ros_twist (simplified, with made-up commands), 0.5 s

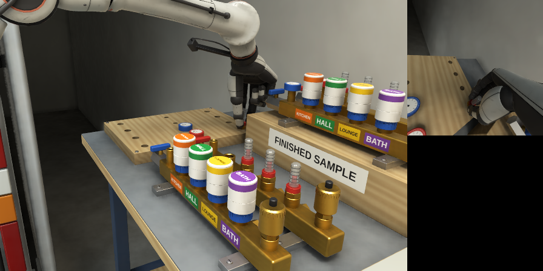R 842 -52 913, 0 0 -100, 91 41 0, 11, tips 22 51 176, 34 85 178, 8 82 177, -14 58 83, -31 58 75. Base. Camera 153 -672 1202, 62 70 -34, 75 -66 2

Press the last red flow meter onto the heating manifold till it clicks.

twist: {linear: {x: -0.021, y: -0.006, z: 0.105}, angular: {x: 0.00, y: 0.00, z: 0.00}}
gripper: {position: 0.000}
thumb: {thumb_x: -0.002, thumb_y: -0.001, thumb_z: 0.001}
index: {index_x: -0.001, index_y: -0.002, index_z: 0.000}
middle: {middle_x: 0.000, middle_y: 0.000, middle_z: 0.000}
ring: {ring_x: -0.002, ring_y: 0.003, ring_z: -0.003}
little: {little_x: -0.001, little_y: 0.001, little_z: -0.003}
cmd_vel: {linear: {x: 0.000, y: 0.000}, angular: {z: 0.000}}
